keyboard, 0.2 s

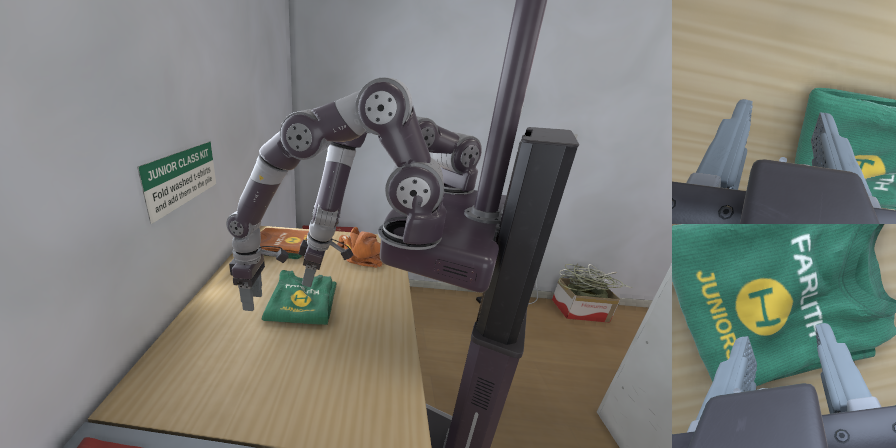R -69 538 828, -22 96 17, 15 -14 98, 50. L -214 540 714, 1 100 0, 14 0 99, 50. Base. Camera 647, 1 40 91, 100 -2 0

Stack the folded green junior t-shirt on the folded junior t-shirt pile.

R> a7 r2 s10 k3 q1 j3
